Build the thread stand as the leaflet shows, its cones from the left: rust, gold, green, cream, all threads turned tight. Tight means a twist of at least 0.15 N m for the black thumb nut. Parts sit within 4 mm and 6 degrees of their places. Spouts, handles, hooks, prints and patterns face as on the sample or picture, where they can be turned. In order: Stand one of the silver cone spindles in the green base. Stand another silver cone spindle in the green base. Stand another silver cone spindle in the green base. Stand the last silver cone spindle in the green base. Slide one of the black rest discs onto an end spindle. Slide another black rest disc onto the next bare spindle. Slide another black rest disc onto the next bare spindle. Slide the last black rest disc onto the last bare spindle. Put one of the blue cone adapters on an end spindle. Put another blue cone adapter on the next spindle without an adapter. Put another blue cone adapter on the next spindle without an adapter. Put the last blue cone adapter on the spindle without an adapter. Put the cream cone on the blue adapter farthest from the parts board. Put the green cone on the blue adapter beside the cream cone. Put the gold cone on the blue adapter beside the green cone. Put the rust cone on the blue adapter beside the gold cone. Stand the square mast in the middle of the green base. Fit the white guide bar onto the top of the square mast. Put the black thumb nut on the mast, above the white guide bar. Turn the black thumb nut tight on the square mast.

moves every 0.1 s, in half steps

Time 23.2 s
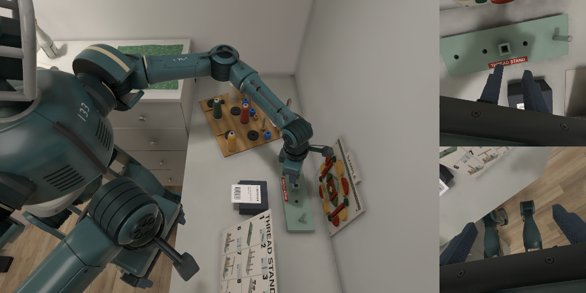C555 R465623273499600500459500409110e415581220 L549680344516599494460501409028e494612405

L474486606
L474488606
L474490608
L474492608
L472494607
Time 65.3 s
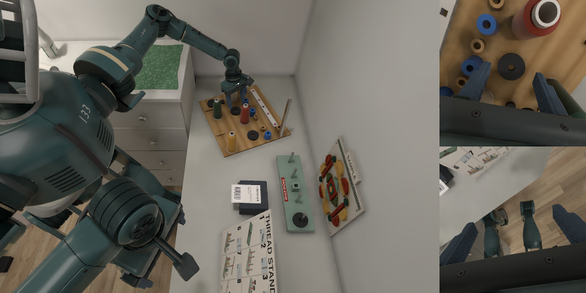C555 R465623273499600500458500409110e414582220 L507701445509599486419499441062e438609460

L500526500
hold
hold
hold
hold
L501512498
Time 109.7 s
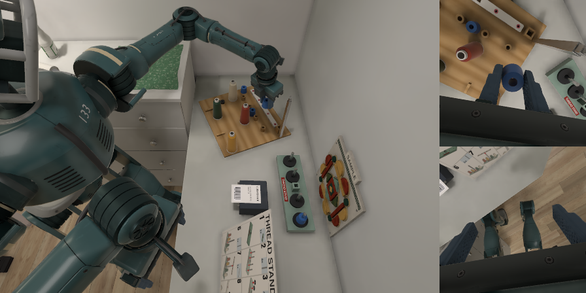C555 R465623273499600500458500409110e414581220 L535667410513598511560501420030e466605447

L518498443500538500500
L517500445498538499500
L517500445498536499500
L517502445500536500500
L518502443500538500500
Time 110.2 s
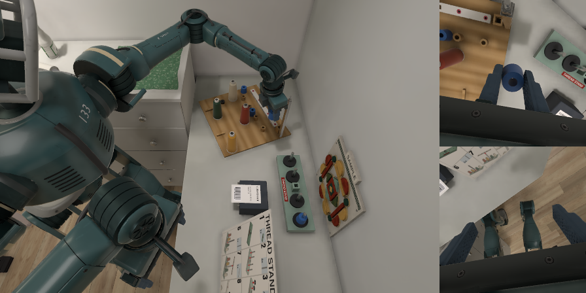C555 R465623273499600500459500409110e414581220 L539667396516599506530501405030e473604440

L516504442500538500500
L517506445500536500500
L517506445500536500500
L516506442498536499500e528494465
L516508439498536499500
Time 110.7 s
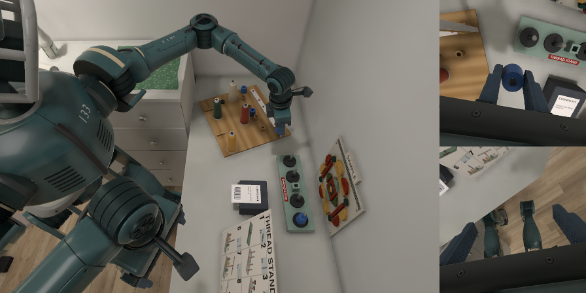C555 R465623273499600500459500409110e414581220 L544669380517599500496500400030e481604432

L517510440501536498500
L517512440500538500500
L518512439500538500500
L519512437500536500500
L518516436500536500500
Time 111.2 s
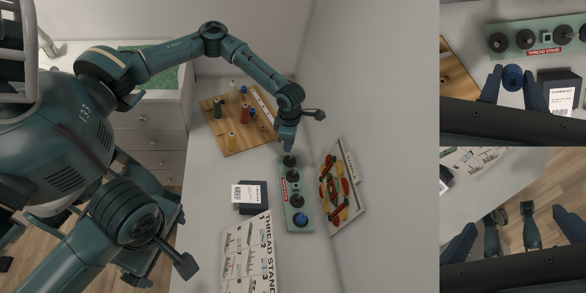C555 R465623273499600500459500409110e414581220 L548672364516599495463501407030e488605420

L517518433500538500500
L519518430498538499500
L521522426498536499500e526506434
L521526424500536500500e523512423
L522530422501534498500
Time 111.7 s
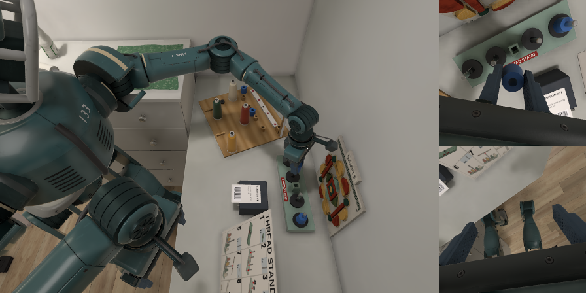C555 R465623273499600500458500409110e414581220 L554678346512599489434500425030e495608403

L521536424501532498500
L518536436498526499500
L515532453498520499500
L509522473500512500500
L503510488
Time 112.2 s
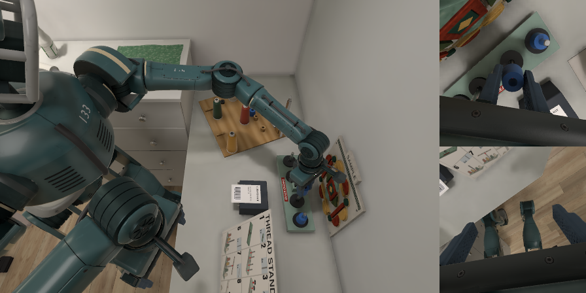C555 R465623273499600500459500409110e414581220 L558686331510599487420500440030e497615386

hold
hold
hold
hold
L499510502499500497500
L498522503
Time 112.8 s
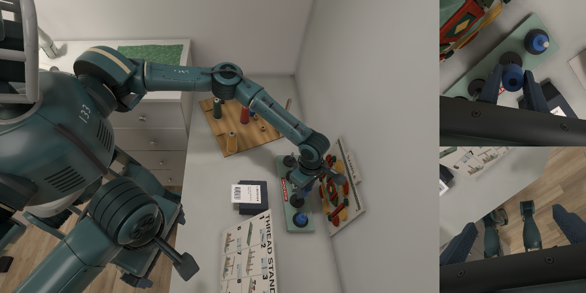C555 R465623273499600500459500409110e414581220 L558687331511599487420501441030e497615386

L498526503
L499520502
L500520500
L500528500
L500540500
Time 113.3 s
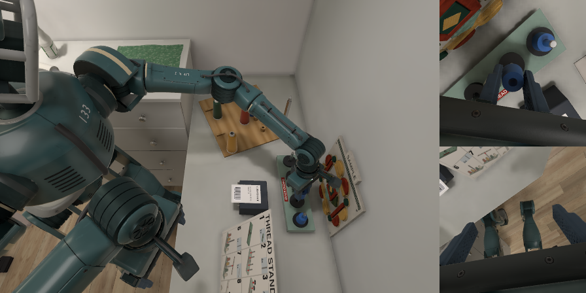C555 R465623273499600500459500409110e414581220 L557694331511599487420501441030e496619385

L500550500
L500546500
L498536499
L500524500
L500516500
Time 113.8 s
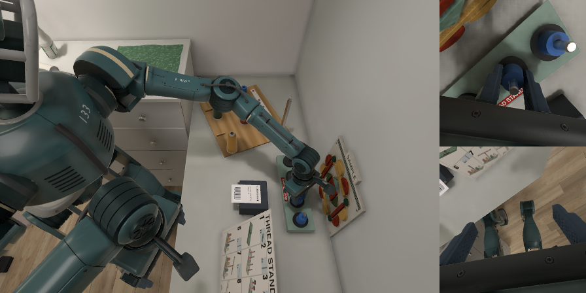C555 R465623273499600500459500409110e414581220 L557704331511599487419501441030e495625382

hold
L500502500
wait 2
L500502500500500500514
L503500499
hold
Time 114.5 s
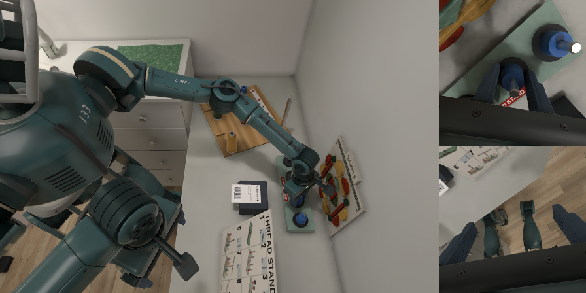C555 R465623273499600500459500409110e414581220 L557705331511599487419501441042e495625381

L500494500e503490499
L500478500
L501460503
L493440512500498500500
L483428527502494501500
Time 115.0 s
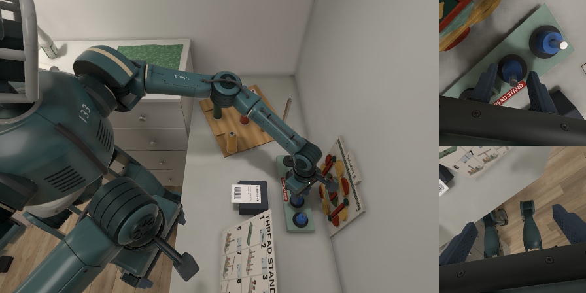C555 R465623273499600500459500409110e414581220 L557697332511599487420501440044e496620385

L471428552502492501500
L459440576502490501500e491454604
L455452594502488504500e481460608
L453462598502486504506e469468605
L455472601502486504500e463476599
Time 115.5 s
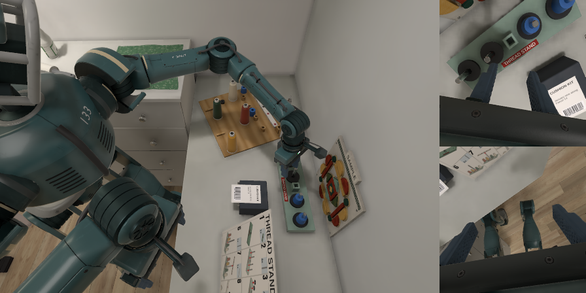C555 R465623273499600500459500409110e414582220 L547682351511599490426501433047e492609411

L457476605502484504500
L458486608502484504500
L461486607502482504500
L463488608502482504500
L464492609504482505500
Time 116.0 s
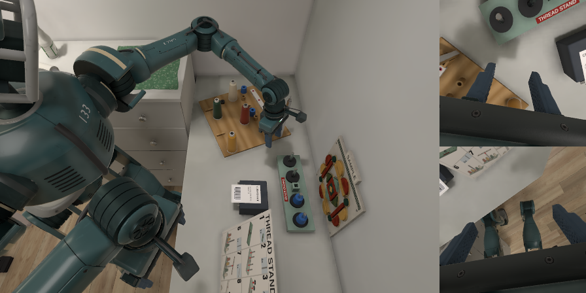C555 R465623273499600500459500409110e414581220 L536677379510599493437501422050e478607435

L466496610504482505500
L468498611501482505500
L469500612501482505500
L470504611502480504500
L473506610502480504500
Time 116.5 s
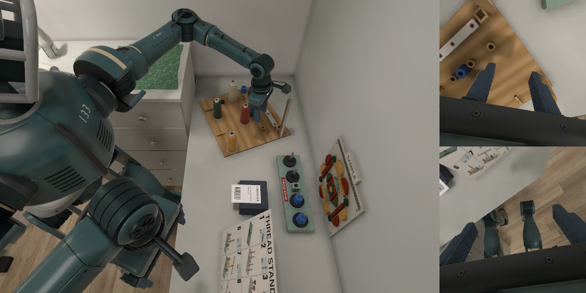C555 R465623273499600500458500409110e414581220 L528677409507600497452500413050e461608450

L475508611502480504500
L478512613502482504500
L479514611502482504500
L482518611502482504500
L484520612502484504500
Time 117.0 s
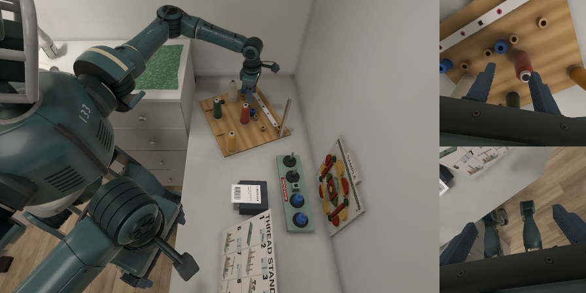C555 R465623273499600500459500409110e414581220 L522680438504600499467501406050e448608456

Re502500501 L487526611501484505500e484508507
L489530610502484504500
L494538606501486503500
L493546604502488504500
L497552590501490503500
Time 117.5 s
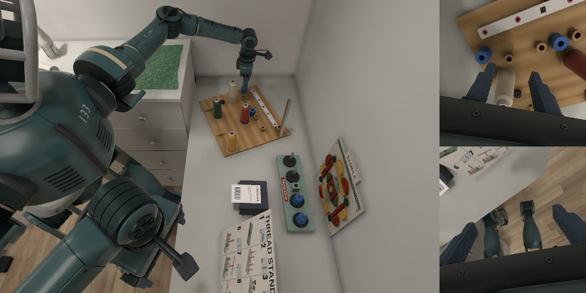C555 R465623273499600500459500409110e414581220 L519689467500600501480501402050e449609456

L497554575502492501500
L497548555502494501500
L498538534502496501500
L500520516
L499506506501498498500
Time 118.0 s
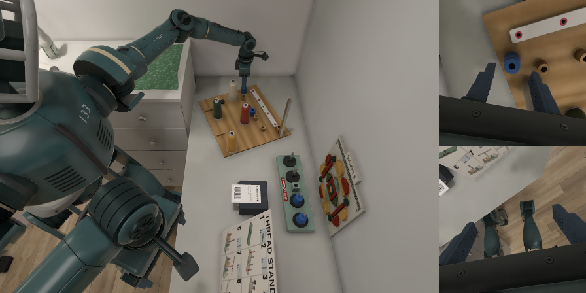C555 R465623273499600500459500409110e414581220 L518699480499600501485501401050e457610452

hold
hold
L501512498
L501526498
L500538500
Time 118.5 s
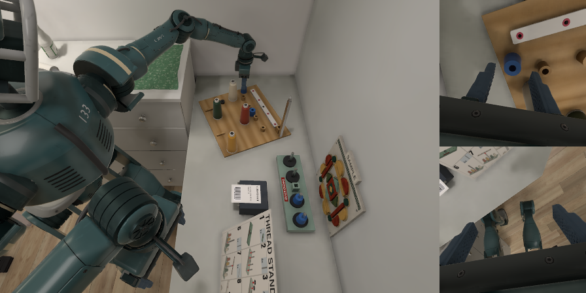C555 R465623273499600500458500409110e414581220 L518702480499600502485501401050e458611451

L499542502
L500536500
L500528500
L500518500
L500512500
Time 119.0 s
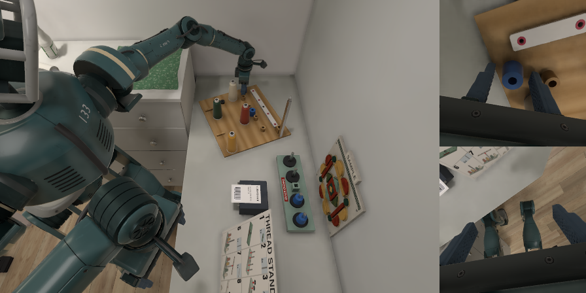C555 R465623273499600500459500409110e414581220 L518710480499600502485502401050e463614448

L500506500
hold
hold
L500500500499500502476
hold
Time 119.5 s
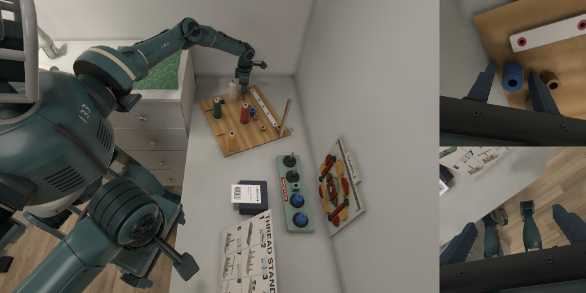C555 R465623273499600500459500409110e414581220 L518711480499600502485501401044e464615448

hold
hold
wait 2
L500498500
L500482500501502498500
L499460497
